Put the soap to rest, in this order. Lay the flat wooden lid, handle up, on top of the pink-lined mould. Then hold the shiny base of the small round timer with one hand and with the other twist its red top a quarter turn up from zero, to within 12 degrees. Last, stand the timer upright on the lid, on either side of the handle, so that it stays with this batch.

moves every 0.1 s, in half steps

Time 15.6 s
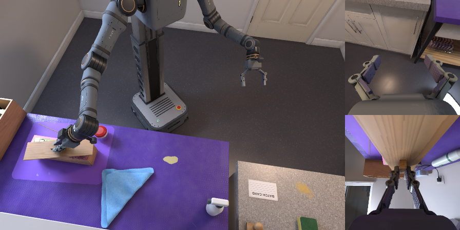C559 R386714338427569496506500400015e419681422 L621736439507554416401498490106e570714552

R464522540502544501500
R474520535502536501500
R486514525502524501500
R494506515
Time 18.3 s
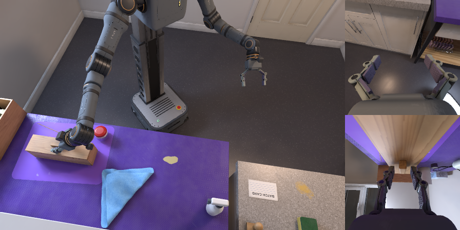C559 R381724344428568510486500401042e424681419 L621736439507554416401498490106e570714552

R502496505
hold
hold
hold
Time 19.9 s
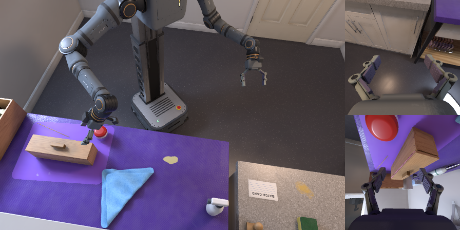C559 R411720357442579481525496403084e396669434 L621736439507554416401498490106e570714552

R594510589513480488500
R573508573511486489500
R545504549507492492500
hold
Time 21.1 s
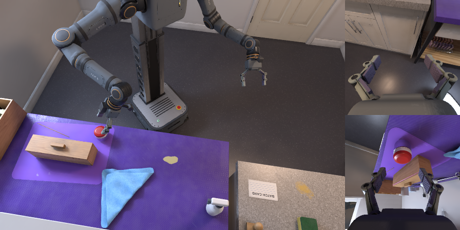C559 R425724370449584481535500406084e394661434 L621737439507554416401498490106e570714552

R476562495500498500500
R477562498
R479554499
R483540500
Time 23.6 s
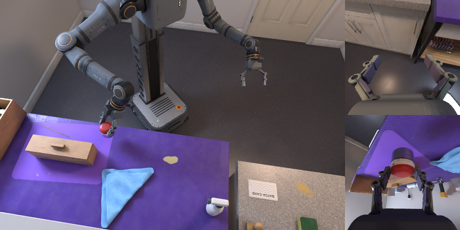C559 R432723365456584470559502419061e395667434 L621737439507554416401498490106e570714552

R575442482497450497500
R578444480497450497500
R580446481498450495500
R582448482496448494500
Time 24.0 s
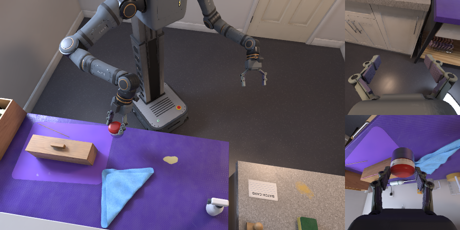C559 R445714361467585458579500439061e398672434 L621736439507554416401498490106e570714552

R582448482495448492500
R584448483495450492500
R584448483495450492500
R585450485495450492500
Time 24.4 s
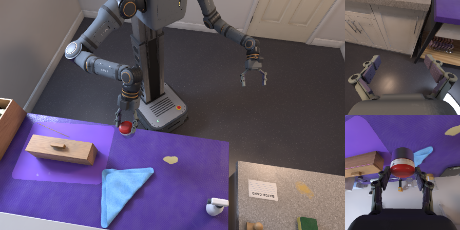C559 R458706358484585449593495463061e402677432 L621736439507554416401498490106e569714552

R585450485495450492500
R585452485495450492500
R587452486493450491500
R586452488493450491500 L498496499498500499478
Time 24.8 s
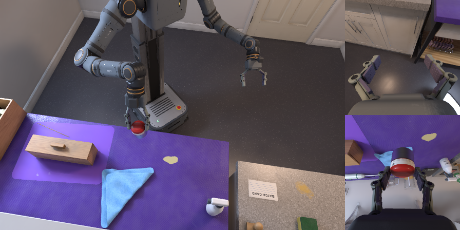C559 R472699355503584446599490491061e410684429 L621737439507554416401498490106e569714552

R587452490493450491500 L490482486498504499500
R587452490493450489500 L479464466496510499500
R587454490493450489500 L466440444493516495500
R587454490492450488500 L455424427491522495500
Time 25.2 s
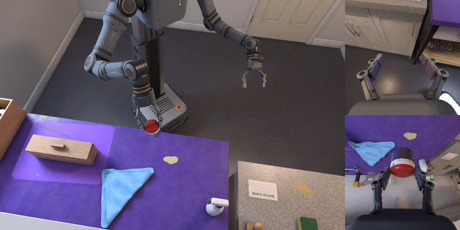C559 R484692353520582446598486516061e420688426 L620734435505553415400498493093e569715548

R586456492492450488500 L448412418489524494500
R588454495492452488500 L443406414489526494500
R587454497491452490500 L441404413489526494500
R588454499491452490500 L440404415489526494500
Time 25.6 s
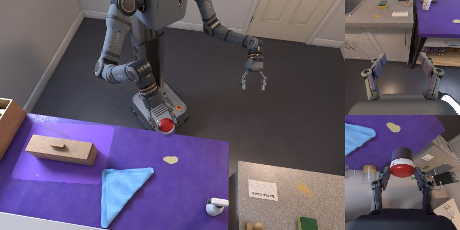C559 R500685350541578452587481545061e432691423 L610718420494548412400502508084e567715533

R588456499491450490500 L439404417489524494500
R588456499492450488500 L437402418489524494500
R587456501492450488500 L436402420489526494500
R587456503492452488500 L434402419489526494500
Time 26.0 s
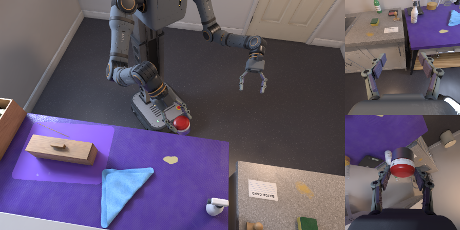C559 R514678349557573463570480568061e444689420 L600703406484543411402506521084e564711517

R585456507490452488500 L434402421490526492500
R584456509490452488500 L433402423490524492500
R584456510490452488500 L430402424490524492500
R583458512490452488500 L428404425490524492500
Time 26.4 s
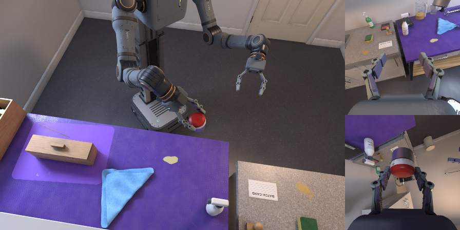C559 R527673349569568475551480584061e456685417 L590690395474540412406511532084e562703502

R582458514489452489500 L426406425490524492500
R582460516487452489500 L425408427491526490500
R581460518488454487500 L423414426491526490500
R578462521488454487500 L424422429491524490500
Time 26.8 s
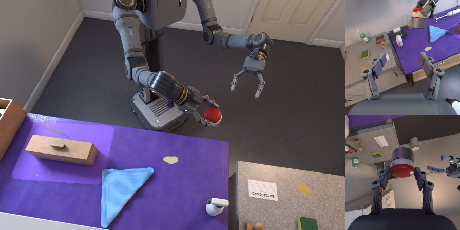C559 R542666350578562494521483596061e467677414 L577674380463537415413519546084e560691490

R566464523490460488500 L431440435493522491500
R554470522491466490500 L443458446493518491500
R534480517494478493500 L463476467
R517488513
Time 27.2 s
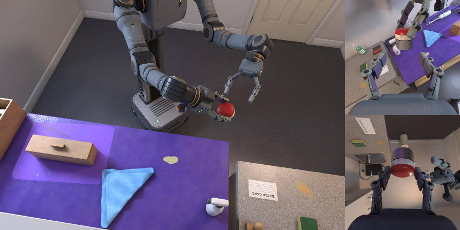C559 R551662353581558507500488599061e475668414 L567666370455536418420525555084e558681482

hold
hold
L500498504500500500500
hold
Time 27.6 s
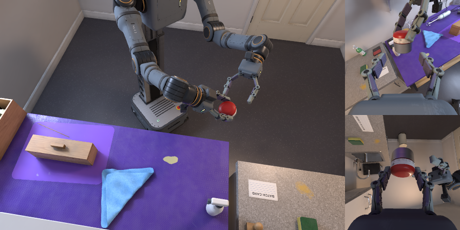C559 R552661353582557508498488599061e475668414 L566665369455536418420525555084e558681482

hold
hold
hold
L500498506
L501496509
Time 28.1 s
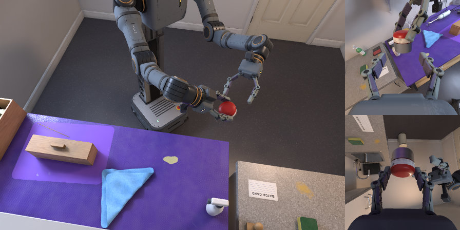C559 R552661353582557508498488599061e475668413 L566665369455536418420525555084e558680482

R500496504 L501496509
L501496509
hold
hold
hold
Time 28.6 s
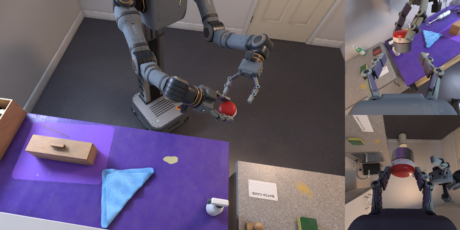C559 R552661353582557508498488599061e475668413 L566665370455536418420525555084e558681482

L490504488
L479510471
L468518454
L465522446
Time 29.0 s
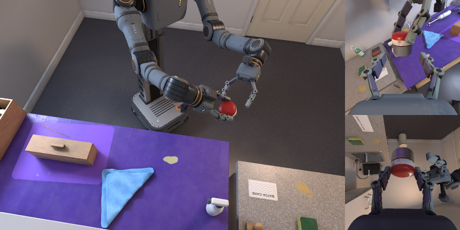C559 R552661353582557508499488599061e475668414 L564667366455536418420525555084e557678481

L465520446
L470518450
L476512463
L482508474500498500460
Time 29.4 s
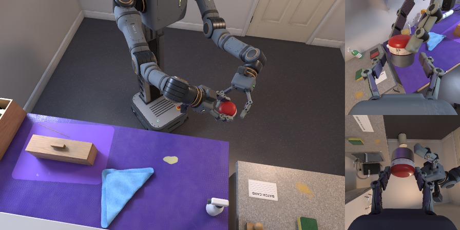C559 R552661353582557508499488599061e475668414 L558671356454536419421525555084e556672477

L488504487500498500460
L493500495500498500460
L497500501500500500460
L499498504498500499460
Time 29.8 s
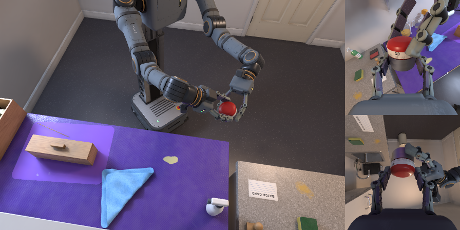C559 R552661353582557508499488599061e475668414 L557672354455536418420525555061e556669476

L500496504498500499490
L500496506500500500490
L500496506500500500490
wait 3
R498496506504510501500
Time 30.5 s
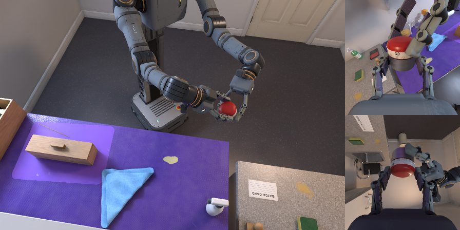C559 R552661353582557508499488599061e475668414 L557671354455536418420525555060e556669476

R498496506507520503500
R498498506514532503500
R500498506518538505500 L500498506
R500496506519542505500
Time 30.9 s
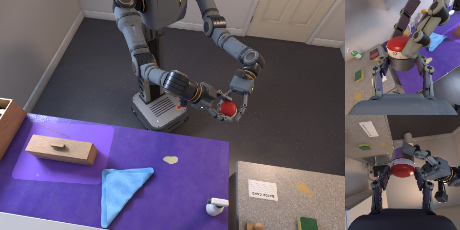C559 R552661353581558499513483598061e475672415 L557672354455536418420525555060e556669476

R500496506519544505500
R500496506519546505500
R500496506519546505500
R500496506519546507500
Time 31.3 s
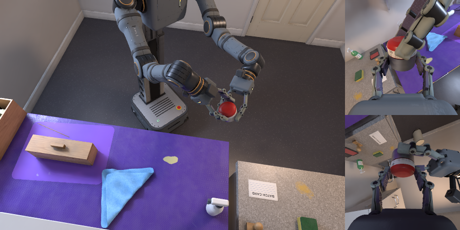C559 R552661353577562483541472587061e476676417 L557672354455536418420525555060e556669476

R500496506519546507500
R500496506519546507500
R500496506519546505500
R500496506519546505500
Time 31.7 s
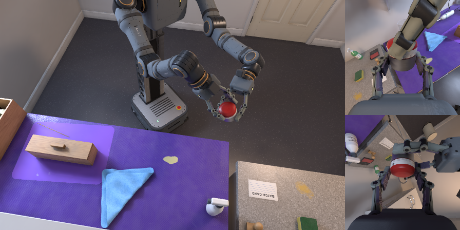C559 R552661353568567471563466570061e480678420 L557672354455536418420525555060e556669476

R498496506518546505500
R500496506517546506500
R500496506519546507500
R500496506519546507500
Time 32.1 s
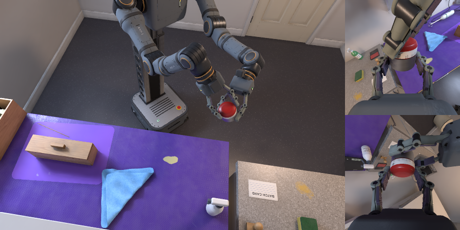C559 R552661353557573462580462547061e486677422 L557672354455535418420525555060e556669476

R500496506519546507500
R500496506518548505500
R500496506519548505500
R500496506519546507500
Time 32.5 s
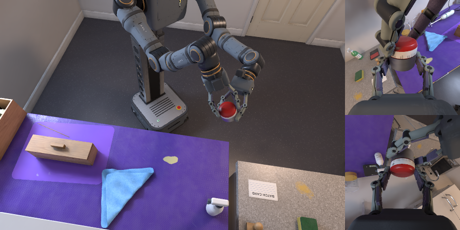C559 R553661353544579457590461520061e492674425 L557672354455536418420525555060e556669476

R500496506517544506500
R500496506515540506500
R500496506513532505500
R498496506509522504500
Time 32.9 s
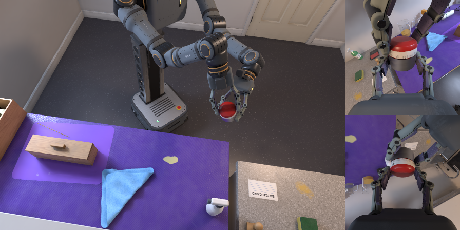C559 R553661353533583455593462499061e497668426 L557672354455536418421525555060e556669476

R498496506
hold
R498496506500500500500
hold
hold
L500498506500500500500
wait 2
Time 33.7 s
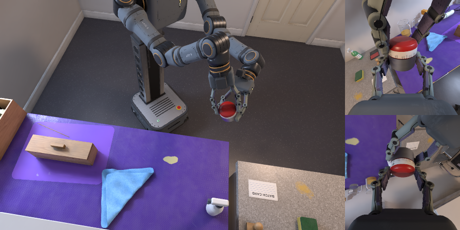C559 R553661354530584455593463493061e497667427 L557671354454536418421525555060e556669476

hold
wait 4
L500496506500500500524
hold
hold
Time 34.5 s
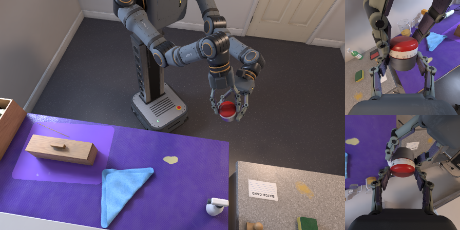C559 R553661354530584456593463493061e497667427 L557671354454536418421525555067e556669476

hold
hold
L498498506
L498496510
L508488524500498500500
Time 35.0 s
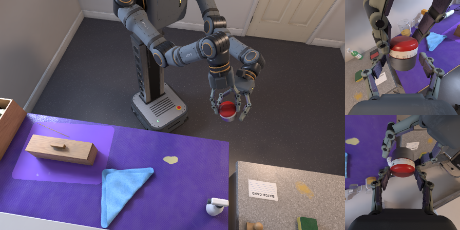C559 R553661354530584456593463493061e497667426 L557671354454536419421525555085e556669476

L519480546
L535470571502498501500
R495498502 L545466590504500501500
R476508491498506499500 L553466603508502501500
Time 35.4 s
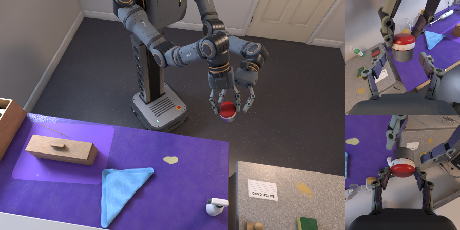C559 R553661353530584456593463493061e497667426 L562668363456536418420525554085e556677479

R449520476497510501500 L554472606510502502500
R421532459497516501500 L546480592511504500500
R400538449497520503500 L534486573511502500500
R384544445497524503500 L519492546
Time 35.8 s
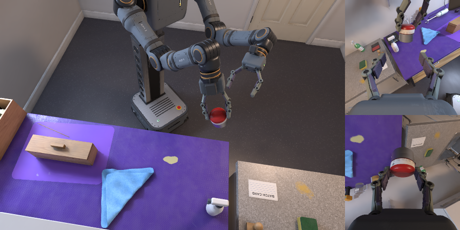C559 R542665348527584453592463487061e491672424 L571664378455540420420522556085e561683484

R377546447496524505500
R373544452498526506500
R371544455497526507500 L500498506500502500500
R371542462497526507500
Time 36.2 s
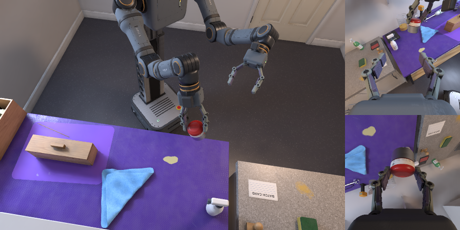C559 R525672340519584449591465477061e479680420 L571664380455542421420521557085e562683485

R370540466497526507500
R368538471499526508500 L499496504
R364536474501526509500 L499496504
R363534478501526509500
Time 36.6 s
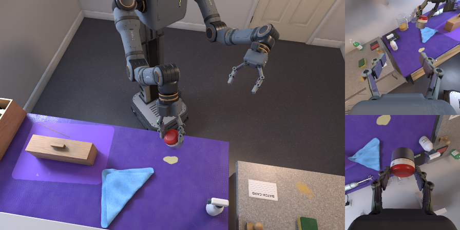C559 R501680334507584446587469463061e465685418 L571664380454542422421521557085e562683485

R362532482501526509500
R361530488500526511500
R360530492502526511500
R360528496504528512500
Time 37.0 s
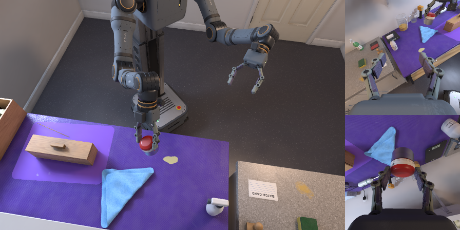C559 R479686331495584446583474450061e448687418 L571664380454542422421521557085e562683485

R359526500504528512500
R359524504504530512500
R359524506506530513500
R359522511506530513500
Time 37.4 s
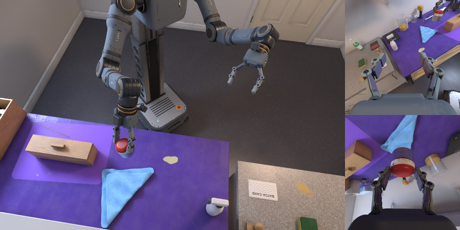C559 R456691331481585450575480437061e431685419 L571664380454542422421521557085e562683485

R359522515508530514500
R360524520508532514500
R359526521510532514500
R360528524510534512500
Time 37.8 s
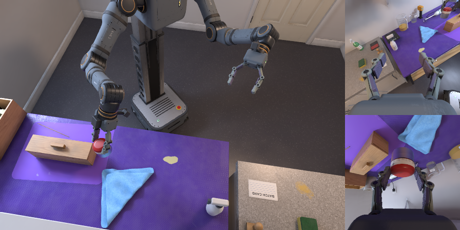C559 R433696333467585459564488424061e416680423 L571664380454542422421521557085e562683485

R363530527510534512500
R368538533509534510500
R380544536509534510500
R401544535508530507500
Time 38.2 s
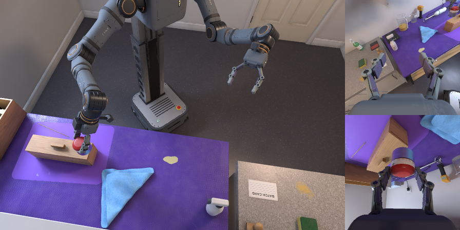C559 R414702337456585469551496414061e405672427 L571664380454542422421521557085e562683485

R427538530506524507500
R457524522503516503500
hold
hold
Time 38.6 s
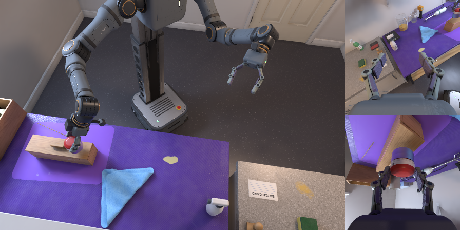C559 R403708341450584479539500408061e402670429 L571664380454542422421521557085e562683485

hold
R498496506
hold
R498504506
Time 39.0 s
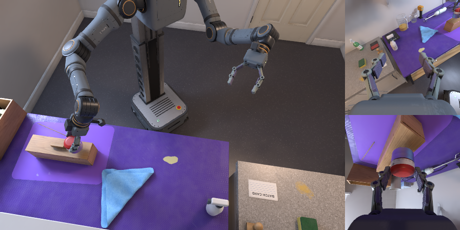C559 R402708341450584479539500408061e402670429 L571664380454542422421521557085e562683485

R498514506
R498524506
R498528506
R500526506
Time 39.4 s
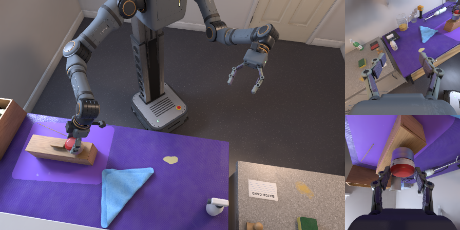C559 R402713341450584479539500408061e402671429 L571664380454542422421521557085e562683485

R500518504
R500512504
R500506504500500500518
hold
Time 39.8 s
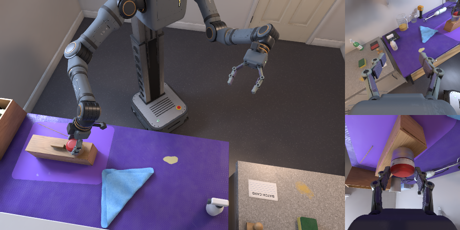C559 R402715340450584479539500408064e403673429 L571664380454542422421521557085e562683485

R500500506
hold
hold
hold
R502494505500500500505
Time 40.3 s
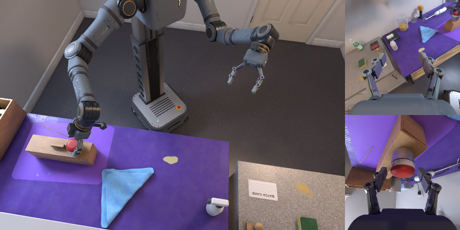C559 R402716341450584479539500408079e403673429 L571664380454542422421521557085e562683485

R509480510
R517462513
R524440516
R526426516
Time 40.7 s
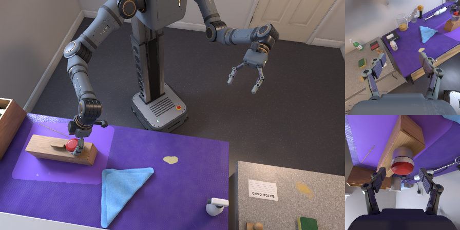C559 R404711341450584479539500408084e402672429 L571664380454542422421521557085e562683485

R524416516
R518414515
R512422513
R507434509
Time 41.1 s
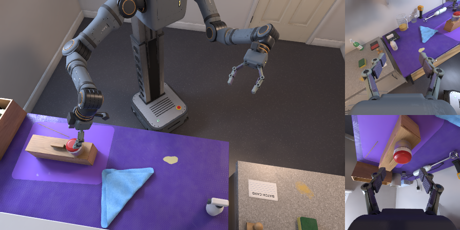C559 R408698343450584479539500408084e403668427 L571664380454542422421521557085e562683485

R503456508
hold
hold
hold
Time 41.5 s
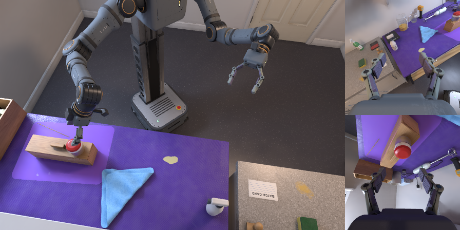C559 R408693343450584479539500408084e404668426 L571664380454542422421521557085e562683485

hold
hold
hold
R498498506
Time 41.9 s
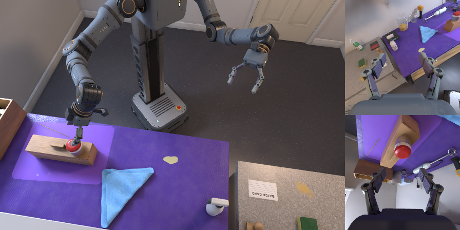C559 R408693343450584479539500408084e404668426 L571664380454542422421521557085e562683485

hold
hold
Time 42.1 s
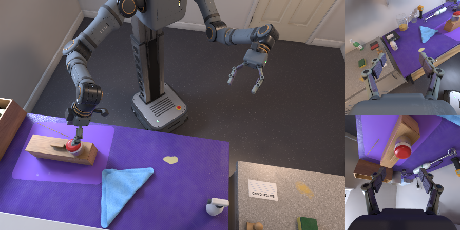C559 R408693343450584479539500408084e404668426 L571664380454542422421521557085e562683485

hold
hold
hold
hold
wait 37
done
